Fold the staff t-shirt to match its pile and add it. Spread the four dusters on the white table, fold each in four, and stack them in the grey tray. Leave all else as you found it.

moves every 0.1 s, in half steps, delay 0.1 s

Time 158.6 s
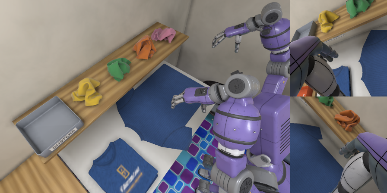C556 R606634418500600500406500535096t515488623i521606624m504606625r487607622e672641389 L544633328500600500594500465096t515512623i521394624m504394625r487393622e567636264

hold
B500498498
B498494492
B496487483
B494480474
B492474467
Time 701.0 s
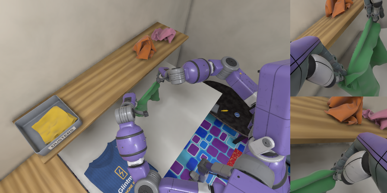C556 R520677397481598508487490599000t514543624i522551626m503550627r487546622e604644391 L485680357511597523512521403000t514453623i523447627m504454623r487453622e503672261

hold
hold
hold
hold
hold
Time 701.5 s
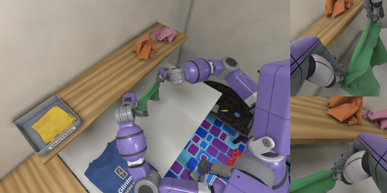C556 R520677397481598508487490599000t514543624i522551626m503550627r487546622e604644391 L485680357511597523512521403000t514453623i523447627m504454623r487453622e503672261

hold
hold
R497508503 L497512506
R493516507 L496524510
R491528508 L494540511
R491536505499502499500 L496548510499500501500
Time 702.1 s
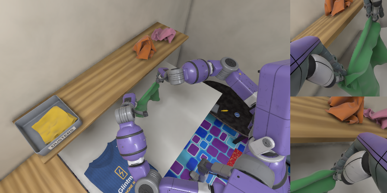C556 R519679398481598508487489599000t514543624i522551626m503550627r487546622e603645391 L485683359511597523512521403000t514453623i523447627m504454623r487453622e503672261

R497540503 L500550506
R503538497 L504544502
R514538489 L513542493
R525536479 L522538485
R530536474e518512510 L527536477
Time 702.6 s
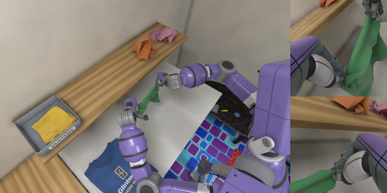C556 R520689397482598508488490599000t514543624i522551626m503550627r487546622e603650391 L486695359511597522512521403000t514453623i523447627m504454623r487453622e505678260

R533534471 L530534474
R536530471501500499500 L530532474
R535530470 L530530474
R533528471 L529530472499500499500
R532528473 L529528472
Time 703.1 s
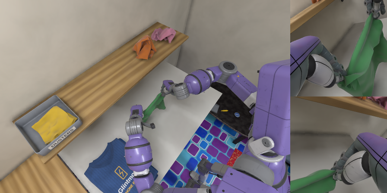C556 R529698389482598509488489599000t514543624i522551626m503550627r487546622e608654393 L494703352511597522512521403000t514453623i523447627m504454623r487453622e506685251

R533530474497500500500 L530528474497500500500
R532532475496498498500 L530530474496500498500
R532534475496498498500e515512505 L530532477496500498500e506504472
R529532475496498498500 L527532477494500500500
R530534474494498497500 L527532477494500500500
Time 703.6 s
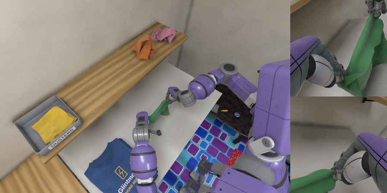C556 R537706382482598506487491599000t514543624i522551626m503550627r487546622e612659395 L501711346511597520513518403000t514453623i523447627m504454623r487453622e508688242

R530536474494496497500 L527536477493500498500
R530536477494496497500 L526532478493500498500
R529536478494496497500 L526532478
R527536477496498498500 L526532478494500500500
R529536475496498498500 L526534478493500498500
